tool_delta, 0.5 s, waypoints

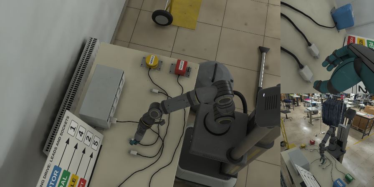R -21 1572 500, -35 93 15, -40 0 -92, 32, tips 12 17 104, 18 61 106, 3 62 106. Base. Camera 1633, 0 90 43, 100 0 0

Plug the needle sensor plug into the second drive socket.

R511504522500500500494t500502500i500498500m500497500 B501500500
